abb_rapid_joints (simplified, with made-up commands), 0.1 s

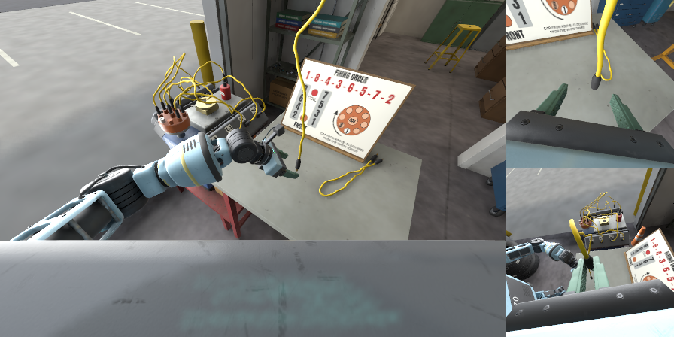R joints 143 54 -91 79 133 -79 -23, 487 -260 1446, 39 67 -63, 86 -50 0, 14. L joints 70 15 -72 92 63 -48 -5, 474 -125 974, 21 -74 -64, -96 -27 0, 79. Torso joints 500. Base. Head 0 52. Camera 112 0 1418, 62 0 -79, 0 -100 0
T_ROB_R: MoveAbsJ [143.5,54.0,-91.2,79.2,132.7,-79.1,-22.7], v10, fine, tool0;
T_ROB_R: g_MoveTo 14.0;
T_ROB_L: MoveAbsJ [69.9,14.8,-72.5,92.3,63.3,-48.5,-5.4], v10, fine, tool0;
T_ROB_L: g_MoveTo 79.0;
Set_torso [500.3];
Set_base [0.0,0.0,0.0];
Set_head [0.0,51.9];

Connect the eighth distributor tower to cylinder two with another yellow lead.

T_ROB_R: MoveAbsJ [143.4,54.0,-91.2,79.2,132.7,-79.0,-22.7], v10, fine, tool0;
T_ROB_R: g_MoveTo 0.0;
T_ROB_L: MoveAbsJ [69.9,14.1,-72.5,91.7,62.9,-48.3,-5.2], v40, fine, tool0;
Set_base [-0.1,0.1,0.0];
